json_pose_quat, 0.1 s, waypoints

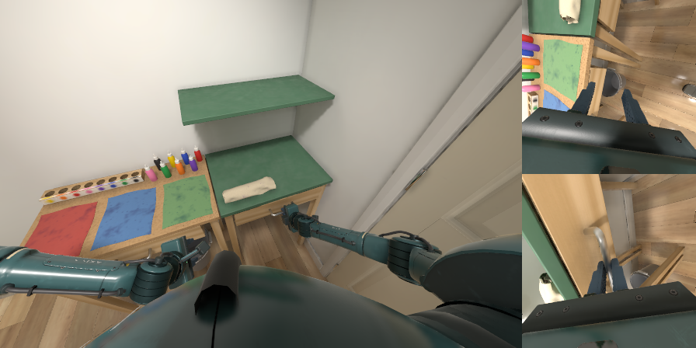R 543 -203 723, 76 13 -64, -63 -13 -77, 12. L 359 163 881, 58 -7 -81, -81 -14 -57, 49. Base. Head -10 45. Camera 109 -14 1437, 70 -12 -71, -17 -98 0
{"right": {"position": [0.543, -0.203, 0.723], "rotation": [0.323, -0.699, 0.577, -0.274], "gripper": 0.012}, "left": {"position": [0.359, 0.163, 0.881], "rotation": [0.174, -0.711, 0.632, -0.255], "gripper": 0.049}, "base": [0.000, 0.000, 0.000], "head": [-0.175, 0.787]}

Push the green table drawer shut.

{"right": {"position": [0.548, -0.204, 0.724], "rotation": [0.325, -0.695, 0.580, -0.275], "gripper": 0.000}, "left": {"gripper": 0.048}, "head": [-0.177, 0.769]}
